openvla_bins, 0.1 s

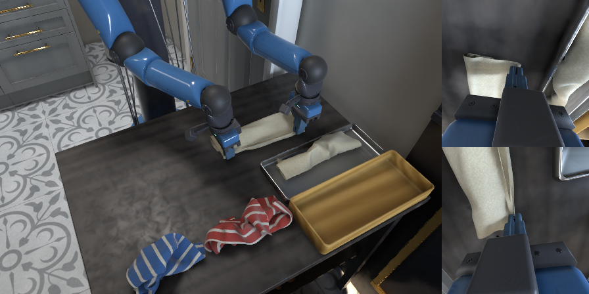R 24 17 999, 16 59 79, 45 67 -59, 2. L 244 -58 1065, 1 65 76, 46 67 -58, 2. Base. Camera 790, -1 -65 -76

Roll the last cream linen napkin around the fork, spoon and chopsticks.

128 129 129 128 128 128 39 128 129 128 128 128 128 38 128 128 128
